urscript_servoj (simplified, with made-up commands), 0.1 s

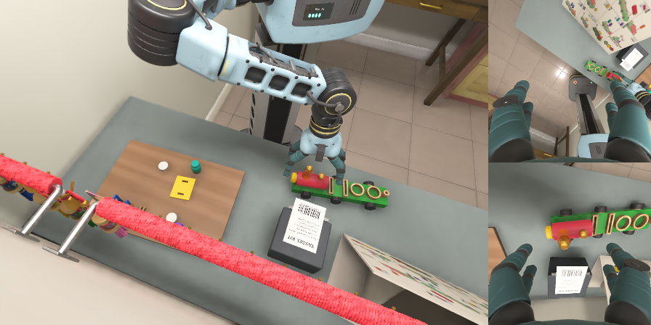R joints 105 41 -116 119 82 -67 16, 435 -119 905, 18 3 -98, 45 89 11, 106, tips 19 -61 131, 19 61 131, -19 61 131, -19 -61 131. L joints 140 12 -139 41 -35 108 -73, 539 207 1261, 0 0 -100, 0 -100 0, 112, tips 19 66 131, 19 -66 131, -19 -66 131, -19 66 131. Torso joints 685. Base. Camera 694 -369 1463, -49 14 -86, 23 97 3
right: servoj([1.8403, 0.7100, -2.0203, 2.0756, 1.4341, -1.1689, 0.2861])
right: rq_move(13)
right: set_thumb([0.019, -0.061, 0.131])
right: set_index([0.019, 0.061, 0.131])
right: set_middle([-0.019, 0.061, 0.131])
right: set_ring([-0.019, -0.061, 0.131])
left: servoj([2.4430, 0.2022, -2.4225, 0.7226, -0.6041, 1.8839, -1.2761])
left: rq_move(0)
left: set_thumb([0.019, 0.066, 0.131])
left: set_index([0.019, -0.066, 0.131])
left: set_middle([-0.019, -0.066, 0.131])
left: set_ring([-0.019, 0.066, 0.131])
set_torso([0.685])
set_base([0.000, 0.000, 0.0000])

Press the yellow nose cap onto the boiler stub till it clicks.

right: servoj([1.7855, 0.6470, -2.0505, 2.0287, 1.3715, -1.1485, 0.2569])
right: set_thumb([0.019, -0.062, 0.131])
right: set_ring([-0.019, -0.062, 0.131])
left: servoj([2.4435, 0.2022, -2.4222, 0.7233, -0.6034, 1.8844, -1.2752])
set_base([0.000, 0.000, -0.0001])
